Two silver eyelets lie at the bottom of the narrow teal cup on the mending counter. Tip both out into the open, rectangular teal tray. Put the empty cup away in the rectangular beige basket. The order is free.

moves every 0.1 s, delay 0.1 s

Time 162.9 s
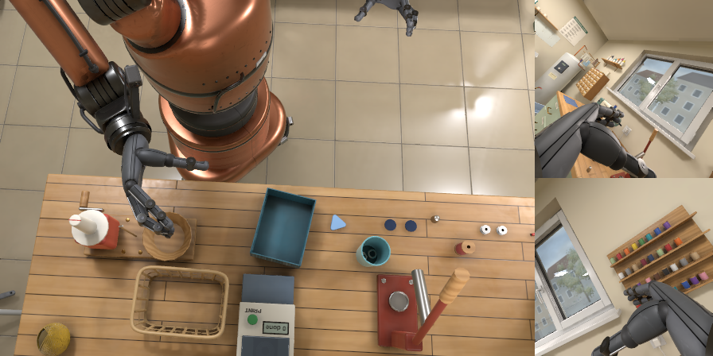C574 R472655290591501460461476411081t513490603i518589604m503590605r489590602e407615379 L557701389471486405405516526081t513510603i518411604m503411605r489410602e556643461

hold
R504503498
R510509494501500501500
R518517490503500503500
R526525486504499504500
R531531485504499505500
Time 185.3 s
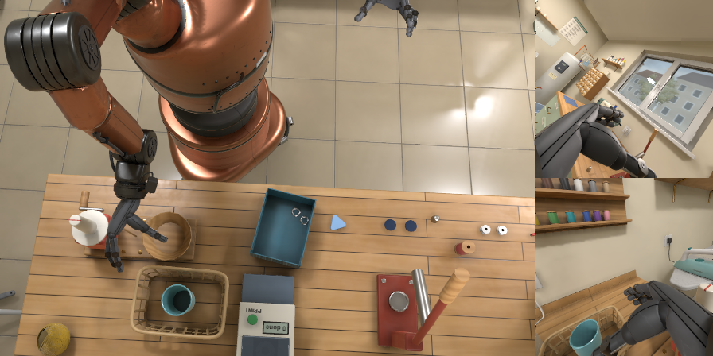C574 R437739281547555431417500444081t513489603i518589604m504590605r490590602e429642335 L557701389471486405405516526081t513510603i518411604m503411605r489410602e556644461

done
